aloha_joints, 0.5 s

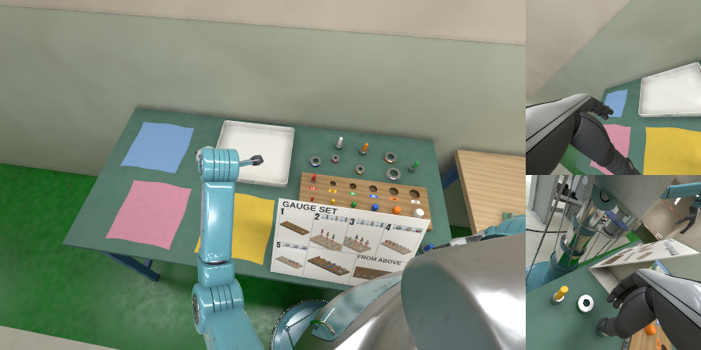R joints -67 23 41 113 94 -65 -100, 43 -410 947, 1 0 -100, 56 83 0, 30, tips 15 24 125, 21 69 125, 4 69 125. L joints 51 1 -29 91 7 -101 29, 559 83 1191, 0 0 -100, -100 0 0, 96, tips 15 12 123, 21 -106 124, 4 -106 125. Torso joints 497. Base. Camera 159 185 1834, 44 -27 -86, -55 -83 -2
[0.882, 0.018, -0.501, 1.583, 0.120, -1.761, 0.512, 1.00, 0.015, 0.012, 0.123, 0.021, -0.106, 0.124, 0.004, -0.106, 0.125, -1.166, 0.405, 0.707, 1.968, 1.635, -1.129, -1.752, 0.31, 0.015, 0.024, 0.125, 0.021, 0.069, 0.125, 0.004, 0.069, 0.125, 0.497, 0.000, 0.000, 0.000]

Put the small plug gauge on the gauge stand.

[0.881, 0.017, -0.503, 1.581, 0.118, -1.758, 0.512, 1.00, 0.015, 0.012, 0.123, 0.021, -0.106, 0.124, 0.004, -0.106, 0.125, -1.148, 0.085, 0.771, 1.989, 1.495, -1.303, -1.957, 0.31, 0.015, 0.024, 0.124, 0.021, 0.069, 0.126, 0.004, 0.069, 0.125, 0.498, 0.000, 0.000, 0.000]
